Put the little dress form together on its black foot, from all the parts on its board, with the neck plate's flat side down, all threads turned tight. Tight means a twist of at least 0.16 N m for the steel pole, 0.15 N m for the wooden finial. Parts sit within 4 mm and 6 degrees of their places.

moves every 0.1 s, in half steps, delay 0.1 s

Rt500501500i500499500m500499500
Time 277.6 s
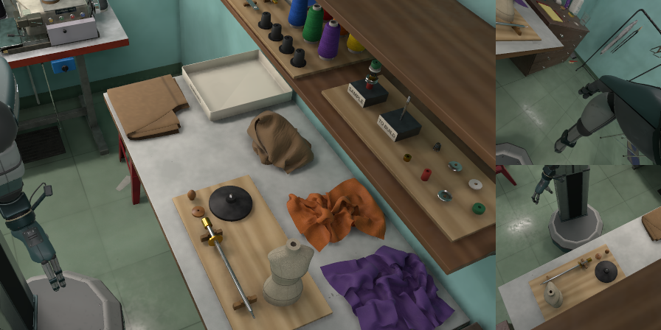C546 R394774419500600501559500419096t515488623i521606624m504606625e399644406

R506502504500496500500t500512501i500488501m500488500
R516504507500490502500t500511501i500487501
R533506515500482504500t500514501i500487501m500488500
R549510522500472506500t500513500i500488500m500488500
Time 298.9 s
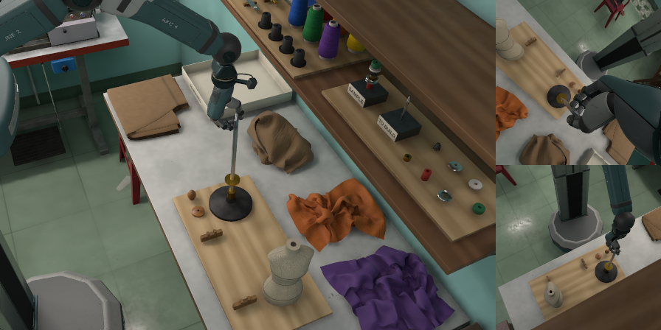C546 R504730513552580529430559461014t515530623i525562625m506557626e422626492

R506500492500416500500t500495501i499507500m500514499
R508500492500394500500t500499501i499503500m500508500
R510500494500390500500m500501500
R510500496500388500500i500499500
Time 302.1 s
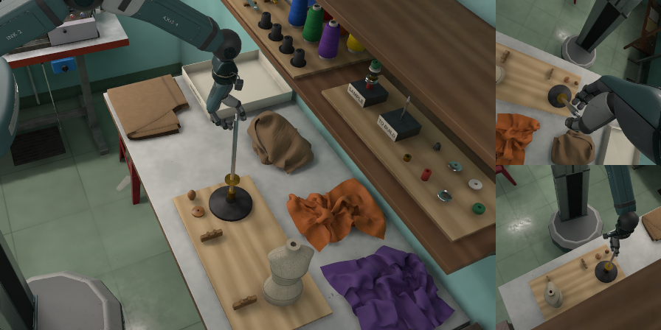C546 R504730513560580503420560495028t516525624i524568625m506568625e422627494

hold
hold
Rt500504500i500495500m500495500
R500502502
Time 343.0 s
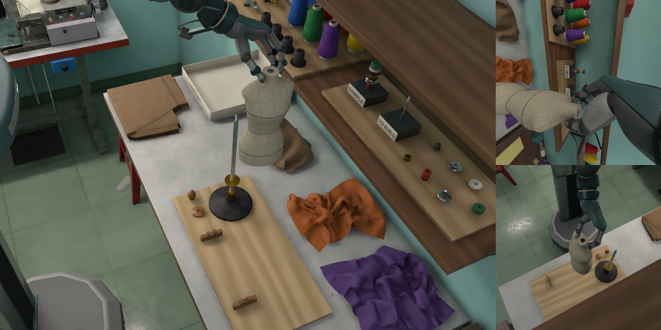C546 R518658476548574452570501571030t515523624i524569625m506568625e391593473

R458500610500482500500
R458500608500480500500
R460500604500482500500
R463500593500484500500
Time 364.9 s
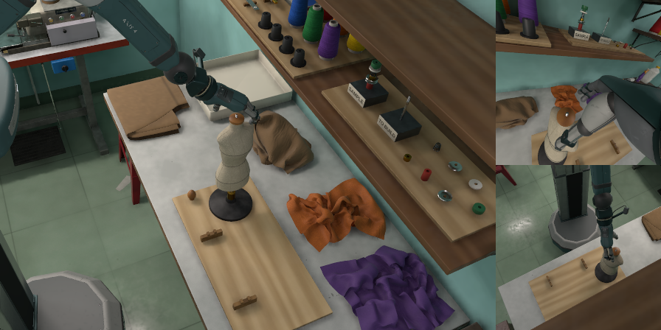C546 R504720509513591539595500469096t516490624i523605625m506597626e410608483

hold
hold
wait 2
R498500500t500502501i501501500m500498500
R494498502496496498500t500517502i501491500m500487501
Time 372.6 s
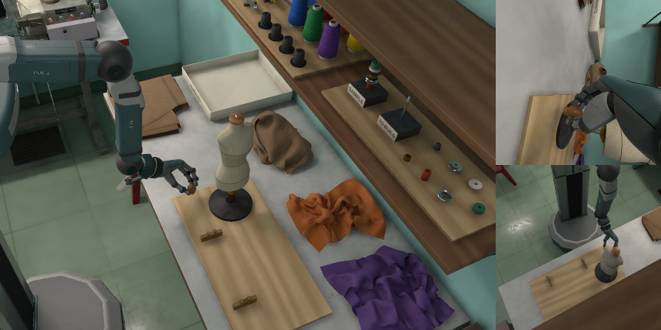C546 R471807518565571471541500591022t515527624i524564625m507565625e428680505

R500470498
R500486498
hold
hold
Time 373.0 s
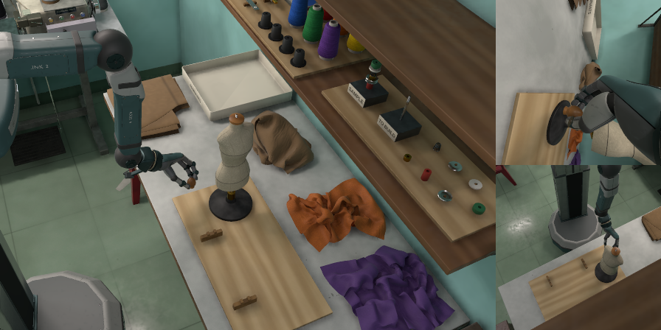C546 R471801517565571471541500591022t515527624i524564625m507565625e428673505

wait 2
R502482500
R504460500
R506430500500500502500
R508408500
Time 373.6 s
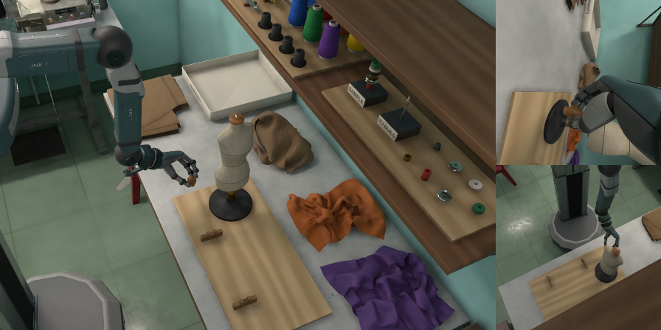C546 R471797517565571471541500591022t515527624i524564625m507565625e429669505

R510390498500502502500
R510384498
R510384498498500502500
R510384498
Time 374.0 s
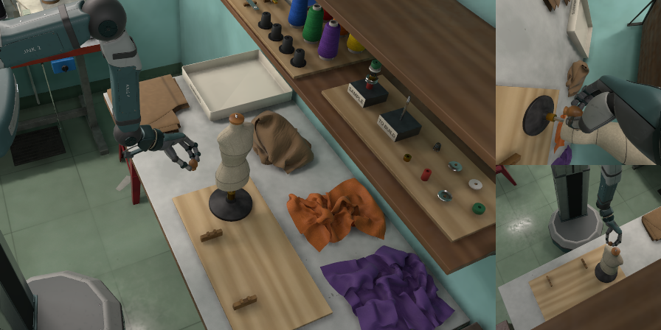C546 R473776517564571471541500591022t515527624i524564625m507565625e427648504

R512382498
R512382496500502502500
R516384495
R522386495500502502500
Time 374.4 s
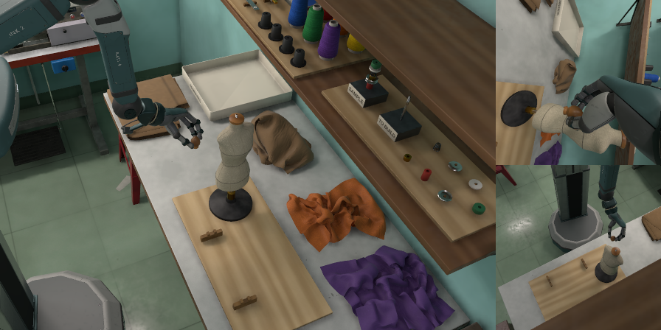C546 R475752517563572470542502591022t515527624i524564625m507565625e418624500

R530388495498502502500
R540390495498504502500
R558400494500506500500
R574412491500508500500
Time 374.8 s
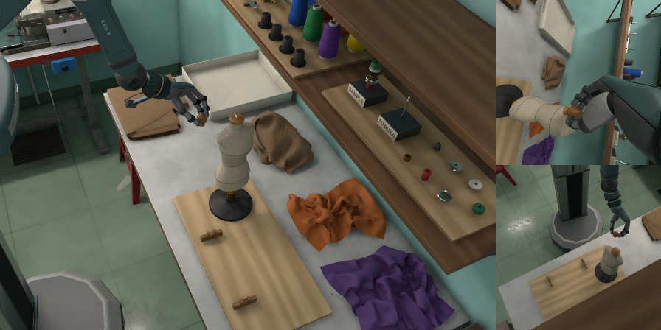C546 R480729516561572468543503590022t515527624i524564625m507565625e406607493

R588438489500508500500
R592464489500508500500
R576486491500506500500
R552496494
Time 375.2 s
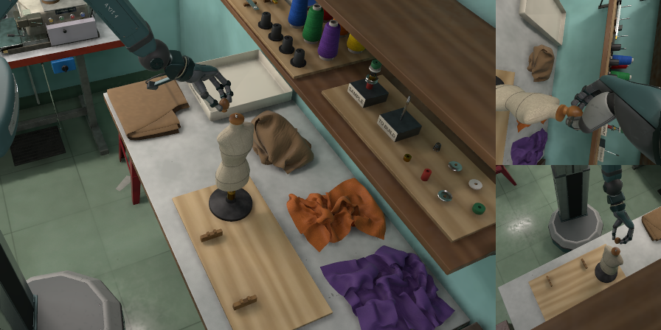C546 R497716515559573465548503588022t515527624i524564625m507565625e404604490

R526500497
R508500498
R500500498500500500500
hold
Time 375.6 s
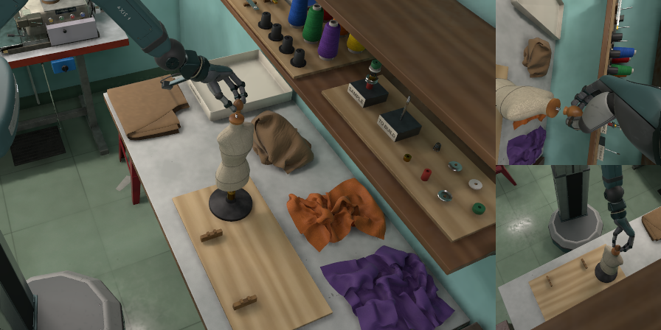C546 R504715514559573464549503587022t515527624i524564625m507565625e407606489

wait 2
R498506500
R496514500502502500500
R496518500
R498514500
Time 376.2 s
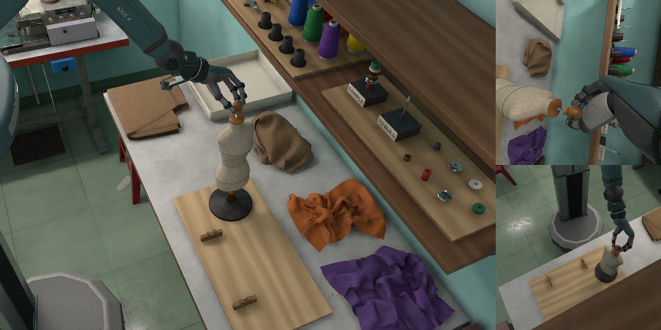C546 R503716514558573464550503587022t515527624i524564625m507565625e407607490

R500512498
R500510500
R500506500
R500502500
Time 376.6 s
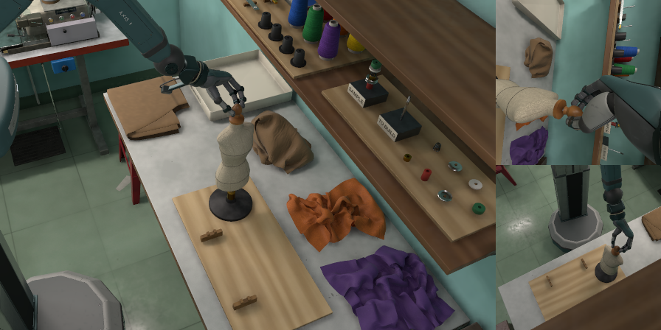C546 R503719514558573464550503586022t516527624i524564625m507565625e409608490

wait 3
Rt500506498i500497499m500497499
Rt501500500i500499500m500499500
Rt500498500i500502500m500502500
Rt500496500i500504500m500504500
Rt500492500i500509500m500509500
Rt500493500i500509500m500508500
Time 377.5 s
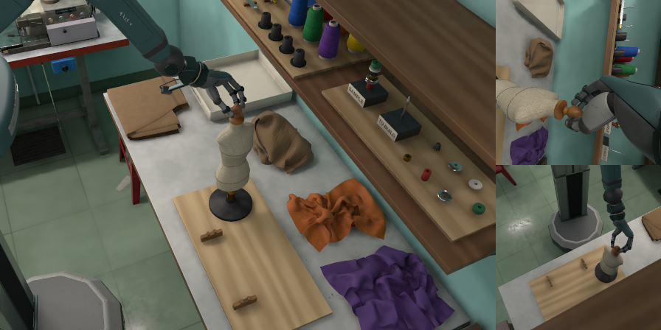C546 R503720514558573464550503587028t515524624i524567625m507568625e409608490

Rt500496500i500506500m500505500
Ri500502500
R500500500496498500500
R500498500490492502500
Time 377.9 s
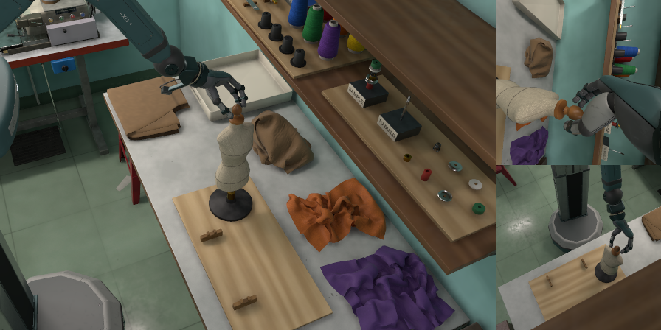C546 R503720514558573464550503587040t515519624i524574625m507574625e409608490

R500498502480484505500
R500498502470478509500
R500498502464470511500
R498496502460466511500
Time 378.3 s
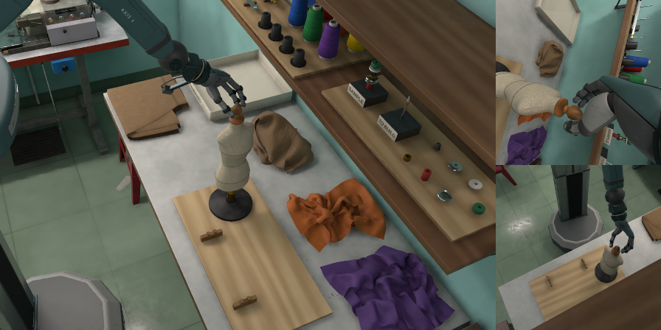C546 R503719514560569460538519590040t515519624i524574625m507574625e408608490

R498496500460464513500
R498496500462462513500
R498498500462460513500
R498500500464460513500
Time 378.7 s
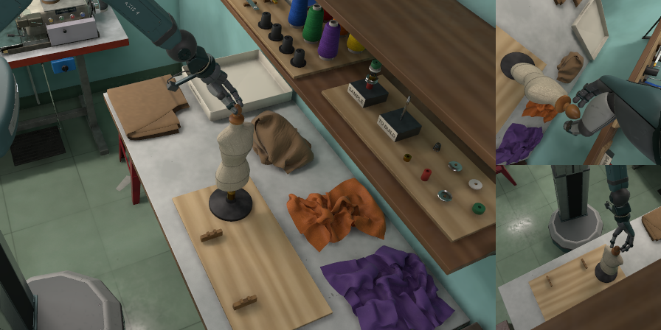C546 R503718514565563458511546588040t515519624i524574625m507574625e408608491

R500500498467460515500
R500500498469458515500
R500498496469456515500
R498498496471456517500
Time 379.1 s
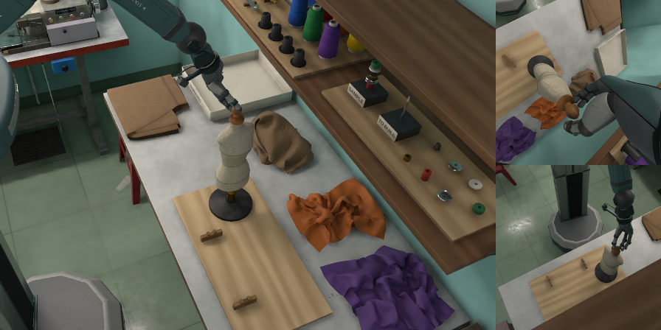C546 R503718514571561464481565573040t515519624i524574625m507574625e409609492

R500498496473456517500
R500500496475454517500
R500500494477454519500
R502498494479454519500
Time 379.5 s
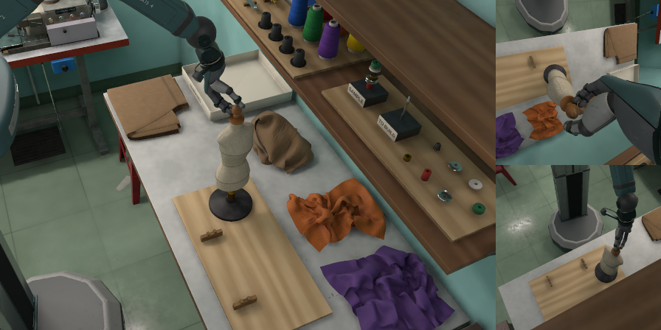C546 R503718514573564476452573549040t515519624i524574625m507574625e411612492

R502498496481452521500
R502498496483452521500
R502498494485452521500
R504498494489456520500
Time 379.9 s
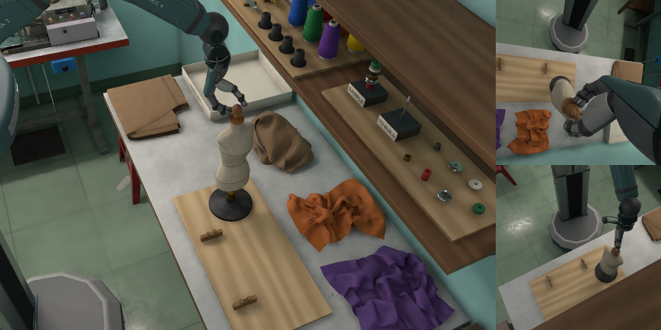C546 R503718513569572491430569519040t515519624i524574625m507574625e414615493

R504498496491462518500
R502498498494474512500
R500498498498484508500
hold
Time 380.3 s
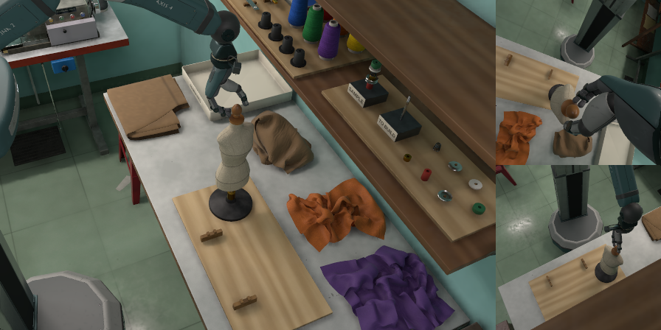C546 R503718513561579503421561497040t515519624i524574625m507574625e417620493

hold
R502500500
hold
R500500500500500500500
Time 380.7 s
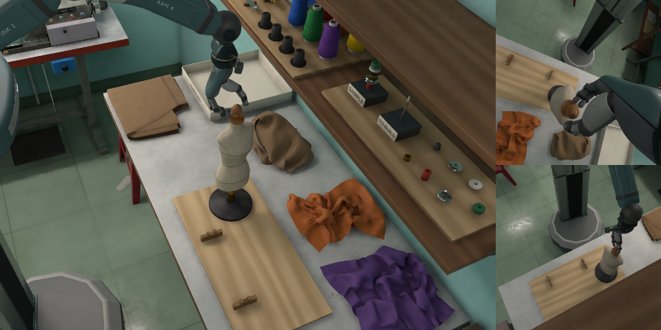C546 R503718513560580504420560495040t515519624i524574625m507574625e418620493

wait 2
R502502498t500505500i500496500m500496500
R502504498
Rt500505500i500496500m500496500
Rt500504500i500496500m500496500
Rt500504500i500496500m500496500
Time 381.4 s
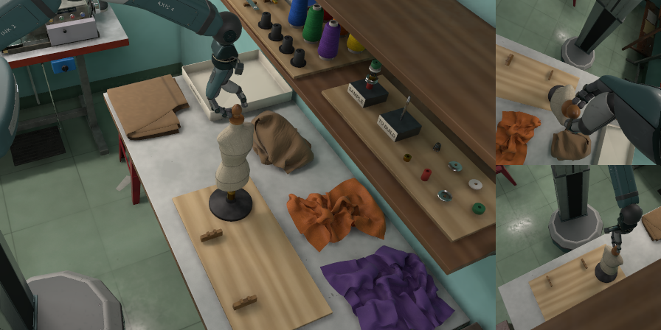C546 R503718513560580504420560495032t516523624i524571625m507571625e418621493

Rt500504500i500496500m500496500
Rt500504500i500496500m500495500
Rt499500500i500499500m500499500
Rt500506498i499497499m500497499
R502500500500508500500t501512497i499495499m499495498
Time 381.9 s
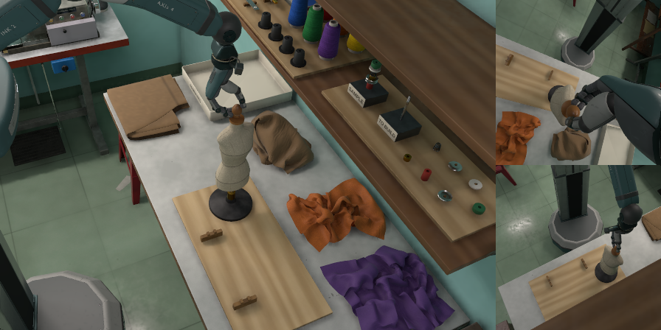C546 R503718513560580504420560495025t516526625i524567626m507567626e418621493

R502500504500544500500t501515496i499493498m499493497
R502500510500584500500
R504500512500608500500t502514496i499492498m500491497
R508500512500614500500
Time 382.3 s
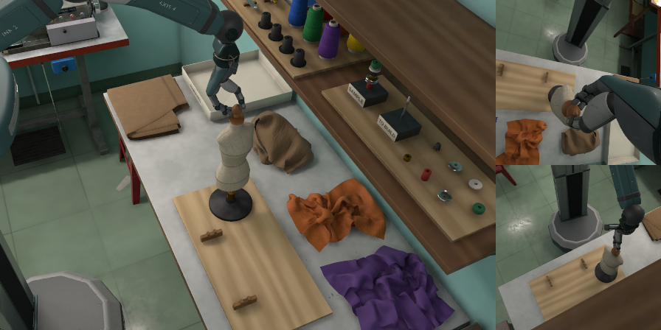C546 R503718513558580486422560519023t515529624i524566625m506567625e419623494

R510500510500616498500
R512500508500618498500
R514500505500618498500
R514500501500620500500
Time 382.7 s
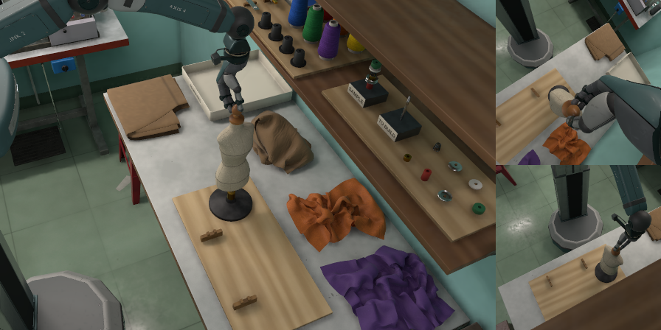C546 R504718514529580448461560569023t515529624i524566625m506567625e423631496

R514500497500622500500
R514500495500622498500
R514500491500622498500
R512500490500624500500
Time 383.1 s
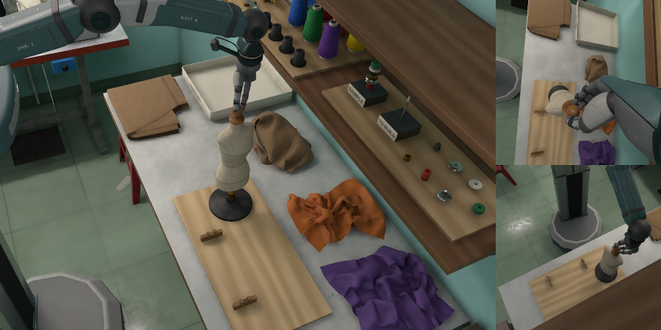C546 R505718514480580443527560575023t516529624i524566625m506566625e428641495

R510500488500626500500
R507500486500624500500
R503500484500624498500
R499500484500624500500
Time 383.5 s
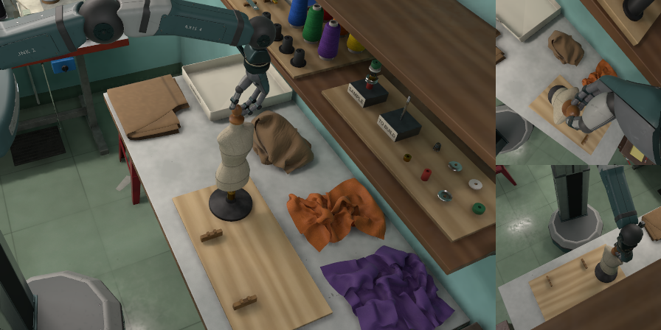C546 R506718513443580479575560527023t516528624i524566625m506566625e430644491

R497500484500622500500
R493500486500620500500
R492500488500620500500
R490500490500618500500
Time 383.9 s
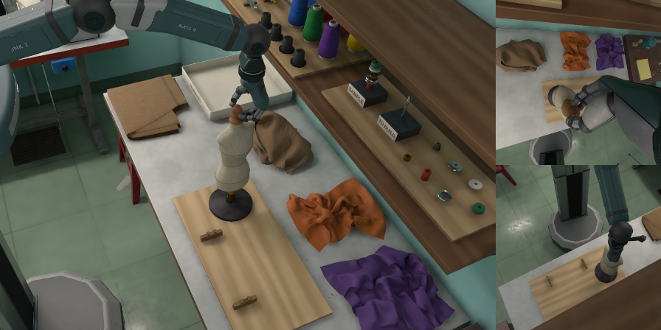C546 R505718512448580530569560460022t516528624i524566625m506565625e427634488

R488500492500618500500
R486500497500616500500
R486500499500614500500
R488500502500612502500
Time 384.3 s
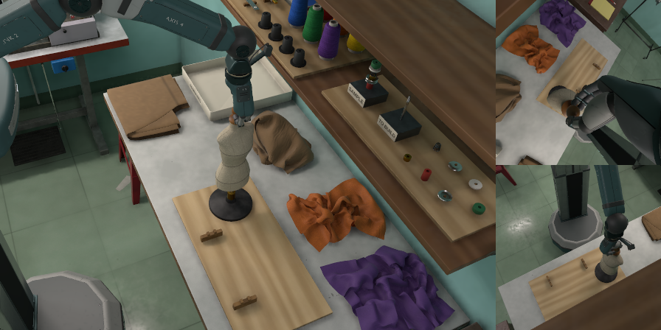C546 R504719512488580559517560422022t516528624i524566625m506565625e422624486

R488500504500612502500
R490500506500610500500
R490500508500610500500
R492500510500602500500
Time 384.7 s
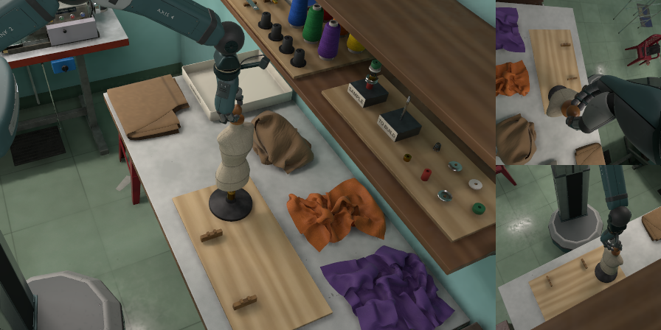C546 R504719512533580551457560433022t516528624i524566625m506566625e419620488

R496500506500566500500
R500500502500528500500
R502500500
hold
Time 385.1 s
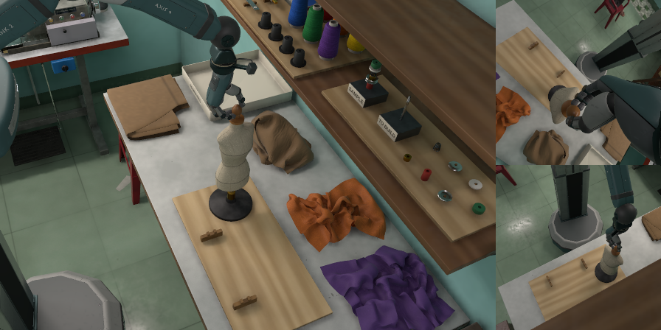C546 R503719512553580529430560462022t516528624i524566625m506566625e418619490

Rt500511497i499494498m500495498
R500498500t500504499i500498499m500498499
Rt500499500i500501500m500501500
R500498502t500497500i500503500m500503500
R500498500500492500500t500495500i500505500m500505500
R504498496500456500500t500494500i499505500m500505500
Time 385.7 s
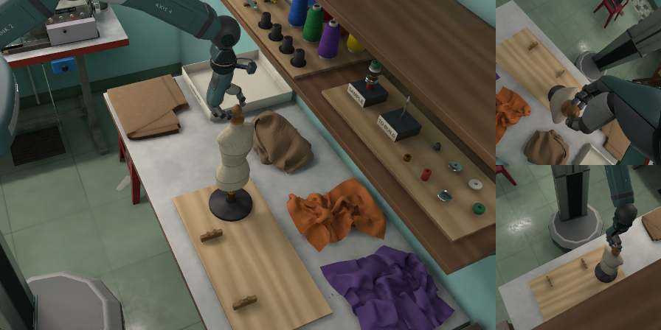C546 R503718513553580529430560461027t516526624i524569625m506568625e418619491

R508500492500418500500t500496500
R510500490500396500500
R510500492500390500500
R512500496500388500500
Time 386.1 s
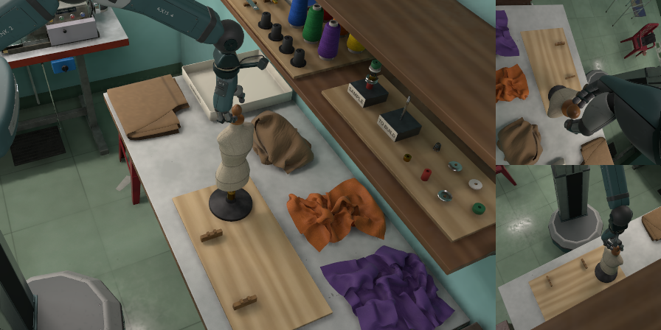C546 R504718512528580553462560430036t515522624i523573625m506573625e419620488

R512500500500388500500
R512500502500386500500
R512500502500386498500
R512500504500384498500
